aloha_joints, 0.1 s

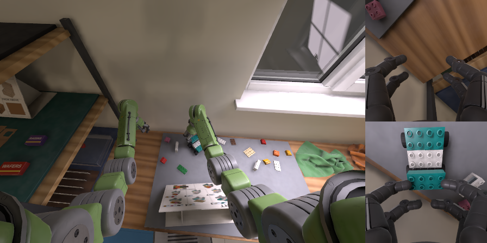R joints -11 20 23 51 146 109 31, 591 -97 92, 5 3 -100, -56 83 0, 47, tips 18 -31 131, 18 32 132, -18 15 126, -18 -15 126. L joints 5 24 17 61 41 -123 -11, 600 245 133, 3 3 -100, -67 75 0, 70, tips 19 43 145, 18 -43 145, -18 -42 145, -18 42 145. Torso joints 815. Base. Camera 110 -3 875, 61 -3 -79, -5 -100 0
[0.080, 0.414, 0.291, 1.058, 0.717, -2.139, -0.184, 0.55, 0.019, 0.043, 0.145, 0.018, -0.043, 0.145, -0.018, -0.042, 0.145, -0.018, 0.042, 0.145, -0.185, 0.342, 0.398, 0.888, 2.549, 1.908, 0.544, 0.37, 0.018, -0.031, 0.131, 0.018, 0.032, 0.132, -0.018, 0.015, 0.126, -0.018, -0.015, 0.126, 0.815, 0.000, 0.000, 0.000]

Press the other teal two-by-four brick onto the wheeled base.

[0.080, 0.415, 0.290, 1.057, 0.716, -2.138, -0.185, 0.56, 0.019, 0.043, 0.145, 0.018, -0.043, 0.145, -0.018, -0.042, 0.145, -0.018, 0.042, 0.145, -0.184, 0.363, 0.384, 0.868, 2.554, 1.903, 0.546, 0.25, 0.018, -0.023, 0.128, 0.018, 0.019, 0.128, -0.018, 0.016, 0.126, -0.018, -0.015, 0.126, 0.815, 0.000, 0.000, 0.000]
